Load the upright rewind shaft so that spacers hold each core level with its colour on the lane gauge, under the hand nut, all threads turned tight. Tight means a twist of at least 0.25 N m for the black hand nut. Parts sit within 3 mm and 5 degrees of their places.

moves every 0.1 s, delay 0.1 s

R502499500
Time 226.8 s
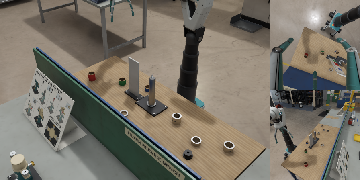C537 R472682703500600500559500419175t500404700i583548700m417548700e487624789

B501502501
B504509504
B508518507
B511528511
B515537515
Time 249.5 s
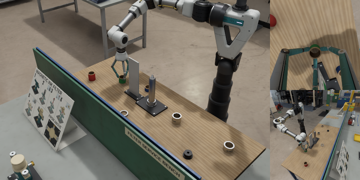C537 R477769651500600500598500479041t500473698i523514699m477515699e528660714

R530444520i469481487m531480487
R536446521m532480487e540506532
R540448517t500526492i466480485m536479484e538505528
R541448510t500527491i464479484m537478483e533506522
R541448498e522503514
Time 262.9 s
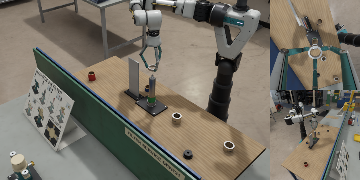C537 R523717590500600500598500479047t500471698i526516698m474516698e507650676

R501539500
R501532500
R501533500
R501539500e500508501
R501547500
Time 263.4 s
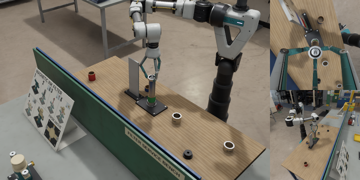C537 R523732590500600500598500479047t500471698i526516698m475516698e507654676

R501551500
R501552500
R501550500
R501539500
R501527500
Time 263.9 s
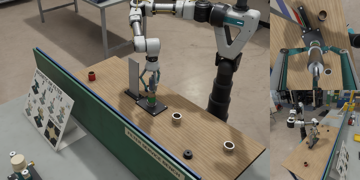C537 R523754590501600500598500479047t500471698i526516698m475516698e506659674

R501514500
hold
hold
R501500500500500501500
hold
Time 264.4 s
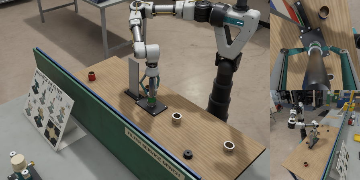C537 R523761590501600500598499479047t500471698i526516698m475516698e506662673

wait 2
Rt500514497i479489494m519488494
Rt500499500i500500501m500500501
R501499500i501500500m499500500
Rt500499500i501501500m499501500
Rt500499500i501500500m499501500
R502499500t500498500i501501500m498501500
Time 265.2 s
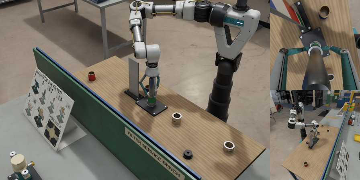C537 R523761590500600500598500479052t500469698i529517699m473517699e506662672

Rt500492500i506503500m493503500
Rt500492501
hold
Ri502500501m498501501
Rt500499501m499500501
R501498500
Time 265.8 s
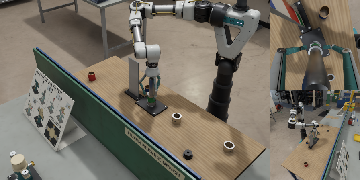C537 R523761590500600500598500479068t500460699i535520700m465520700e506662672

R501497500
R502495500
R502486500
R502470500
R502453500e502484512
R502440500
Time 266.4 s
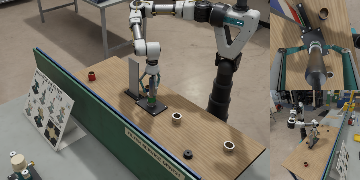C537 R523753589500600500598500479068t500460700i535520700m465520700e506659674

R502434500
R501431500
R492435501
R477443503
R460459505
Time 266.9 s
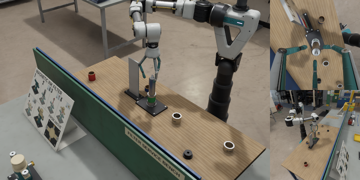C537 R520726590500600499598500479068t500460700i535520700m465520700e507652677

R446476506
R437490507
R434497507e502498504
R434500510
R435502513
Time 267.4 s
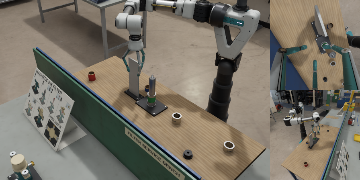C537 R497720592501600500598499479068t500460700i535520700m465520700e508652680

R436505518
R438509523
R441512528
R445514533
R450517539
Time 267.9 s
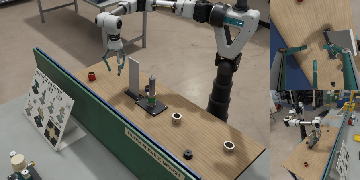C537 R469724600501600500598499479068t500460700i535520700m465520700e508652680

R454520543
R459523547
R464525550
R467527553
R470527554e505504513
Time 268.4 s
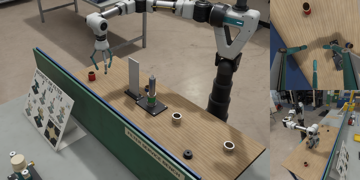C537 R449734619501600500598499479068t500460700i535520700m465520700e509655684

R472528554
R472527554
R472528554
R472528555
R473528554
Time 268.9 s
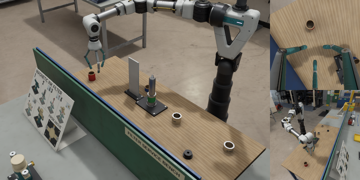C537 R436747642501600500598499479068t500460700i535520700m465520700e511658689

R473528554
R475525550
R479521543
R485514530
R494507516
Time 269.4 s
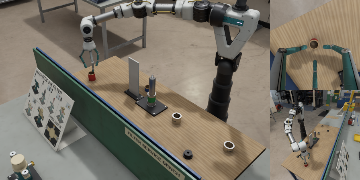C537 R423758663501600500598499479068t500460700i535520700m465520700e510663684

hold
hold
hold
hold
R502513498
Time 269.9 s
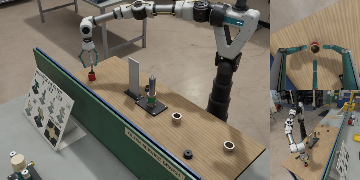C537 R422760665500600500598500479068t500460700i535520700m465520700e509665682

R502527498
R502536498
R503533499
R504521499
R504509500
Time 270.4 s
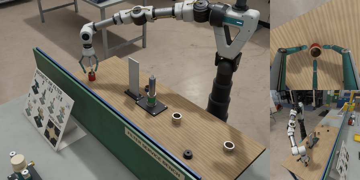C537 R421772665500600500598500479068t500460700i535520700m465520700e508671676

R504501499
hold
hold
hold
Rt500506500i495497500m505497500
Rt500512500i490495500m510494500
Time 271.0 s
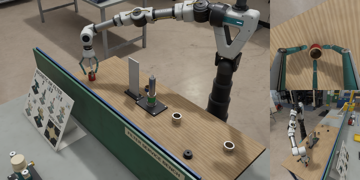C537 R421774665500600500598500479068t500460700i535520700m465520700e508673675

Rt500512500i489494500m510494500
Rt500511498i486492497m513492497
Rt500524492i470483489m530483489
Rt500521493i472484490m528485490
R505488498t500519494i474485491m526486491
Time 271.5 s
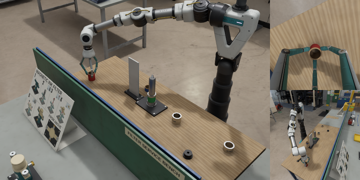C537 R421774665500600500598500479042t500474698i525514699m475514699e508673675

R508472496i473484490m527485490
R514457490t500518495m528484490
R523449481i472484490
R532449472
R538453464
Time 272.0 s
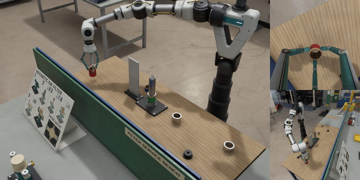C537 R426761661499600500598501479042t500475698i524514699m475514699e510665684

R541458461
R542461459
R542461459
R542461459
R542461459i473484490m528486490
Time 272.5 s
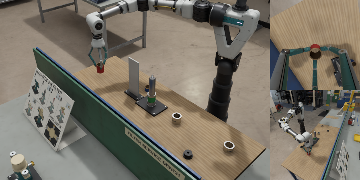C537 R443743644499600500598501479042t500475698i524514699m475514699e515657697

R542461459
R541462459500499499500
R541461459
R541462459
R542461459
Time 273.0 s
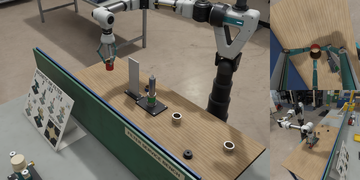C537 R460727627499600500598501480042t500475698i525514699m476514699e516655698

R542461459
R542462460
R543463460t500517495i471485490m528485490
R546465461
R549468462
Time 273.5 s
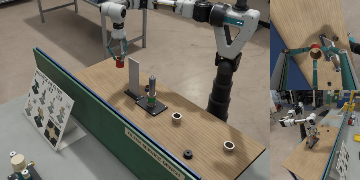C537 R478712610499600500598501480042t500475698i525514699m475514699e513654692

R553471464
R556477467
R560482470
R562488475
R565494478e497483487
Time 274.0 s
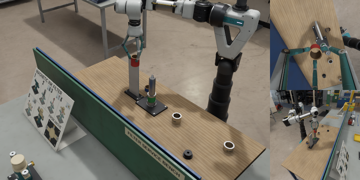C537 R501701595499600500598501480042t500475698i524515699m475514699e509652682

R561499483e498481490
R554502488e499485492
R539503494e499497495
R522502498
hold
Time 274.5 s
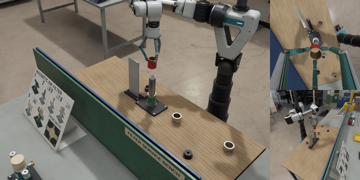C537 R523702590499600500598501480042t500475698i524515699m475514699e507646675

Ri471484489m530486489
hold
hold
R500514500
R499529500
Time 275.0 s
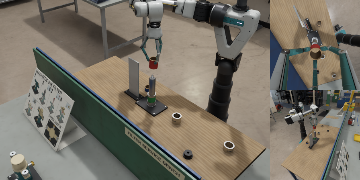C537 R524702590500600500598500480042t500475698i525514699m476515699e507646675

R498542500500501499500
R499545500
R500539500t500518495i469484488m530485489
R501532500
R501530500
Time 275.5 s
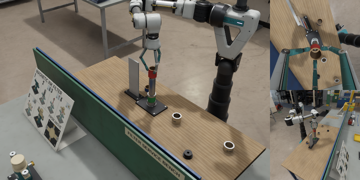C537 R523719590501600500598499479042t500475698i525514699m476515699e507651676

R502534500
R502542500i470485489
R501547500e500509502
R501549500
R501547500
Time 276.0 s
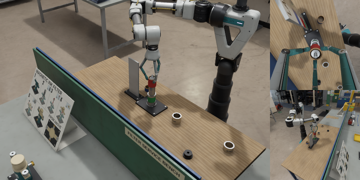C537 R523736590501600500598499479042t500475698i525515699m476515699e507655676

R502537500
R502526500
R502513500t500517496
hold
hold
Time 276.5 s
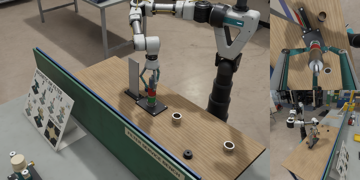C537 R523749590501600500598499479042t500475698i525514699m476514699e506659675

Ri470486490m529486490
hold
Rt500516496i472487490m528487491
Rt500508498i485493496m514493496
Rt500499500i500499500m501500500
Ri501500500m499500500
Rt500499500i501501500m499501500
R501499500t500498500i501501500m499501500
Rt500498500i502501500m498501500
Rt500490500i507504500m493504500
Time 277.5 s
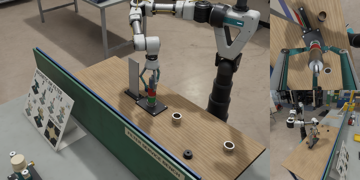C537 R523750590501600500598499479049t500471699i527516699m473516699e506659675

Rt500487501i510506500m490506500
Rt500489501i508504500m492505500
hold
Rt500498500
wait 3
R502497500
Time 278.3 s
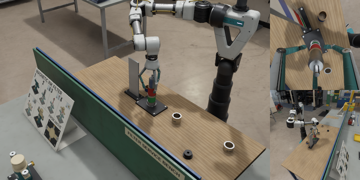C537 R523750590501600500598499479072t500457699i537521699m463521699e506659675

R502495500
R502485500
R502469500
R503452499
R503439498
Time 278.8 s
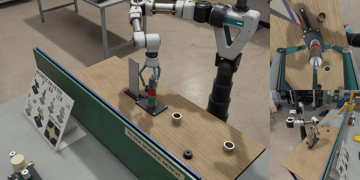C537 R523743590501600500598499479072t500457699i537521699m463522699e507658676

R511442491
R523455479
R536477466e490490459
R544498457e489495446
R548512453e491500439
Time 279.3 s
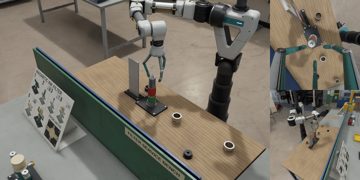C537 R531725582501600500598499479072t500457699i537521699m463522699e505653669

R549519453e495504436
R549521454
R548521454
R549522454
R549521453
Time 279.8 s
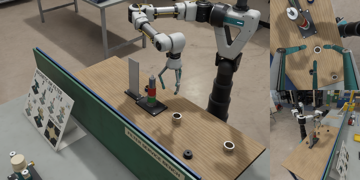C537 R551733563500600501598500479072t500457699i537521699m463522699e504654639

R549521454e516512436
R549521454e521511436
R549521454
R548522453
R548521454
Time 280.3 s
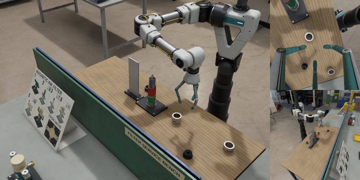C537 R572743543500600501598500479072t500457699i537521699m463522699e512659610

R549521454
R549521454
R549522453
R548521453
R548521454
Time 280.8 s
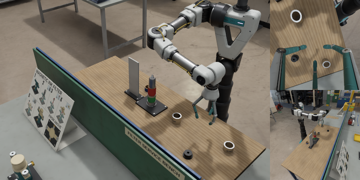C537 R595754521501600501598500479072t500457699i537521699m463522699e532668582

R548521454
R549522454
R545520457
R539517463
R528511474
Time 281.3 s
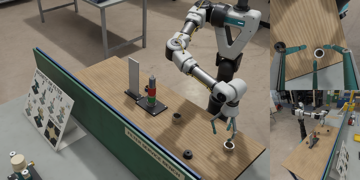C537 R613762504501600501598500479072t500457699i537521699m463522699e551673569

R516505486
hold
hold
hold
hold
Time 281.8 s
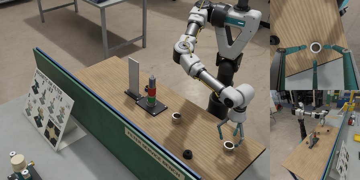C537 R619764499501600500598499479072t500457699i537521699m463522699e560675564

hold
R500500501
hold
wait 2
R502514502500500501500
R503528503
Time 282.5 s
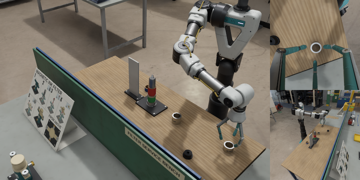C537 R618764499501600500598499479072t500457699i537521699m463522699e560675565

R503538503
R502535502
R502523501
hold
hold
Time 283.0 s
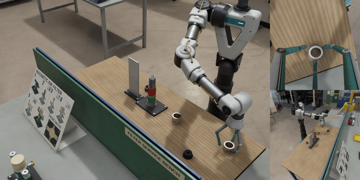C537 R619777500500600500598500479072t500457699i537521699m463522699e563682565

hold
hold
Rt500506500i495497500m504497500
Rt500511500i490495500m509494500
Rt500512500i490494500m510494500
Rt500505499i494497499m506497499
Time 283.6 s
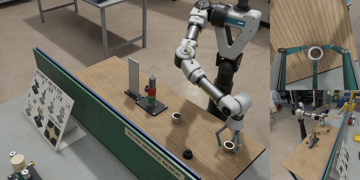C537 R619778500500600500598500479062t500463699i532519699m467519699e563682565

Rt500516496i479488494m521488495
Rt500527491i465480486m535480487
R500491502t500531489i460477483m540477483
R497475504t500529490i462479484m537479484
R490461511t500526492i464479485m535479485
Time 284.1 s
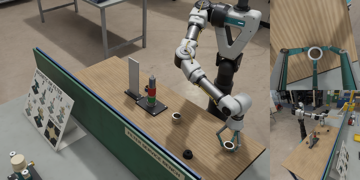C537 R619778500500600500598500479046t500472698i526515698m474515698e563682565

R479454521t500524493i465479486m534479486
R469457531
R463462538e450474527
R460467542i465480486
R458470543
